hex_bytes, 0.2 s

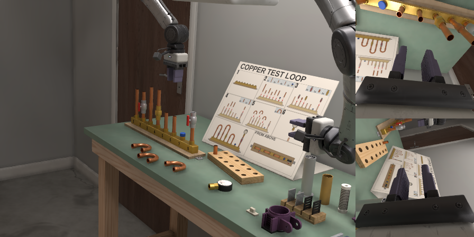R 354 353 1257, -57 1 82, 0 -100 1, 27. L 3 323 1804, 0 100 1, -58 -1 82, 30. Base. Camera 586, 1 26 97, 100 -5 0

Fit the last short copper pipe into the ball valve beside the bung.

800800800800800800B7D76B5C6886800800800AE7800800800
